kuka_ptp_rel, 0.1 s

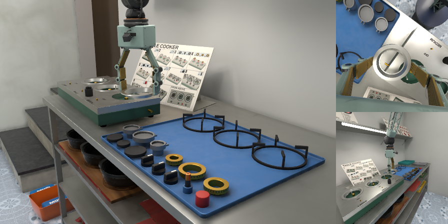R joints 11 41 105 -2 33 -35, 780 -151 132, 1 -2 -100, -43 90 -2, 140. Torso joints 148. Base. Camera 191 -1209 427, 54 79 -30, 83 -56 0

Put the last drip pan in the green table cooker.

PTP_REL {A1 -1.75, A2 -0.30, A3 0.45, A4 0.02, A5 -0.13, A6 1.73}
GRIP(130.6)
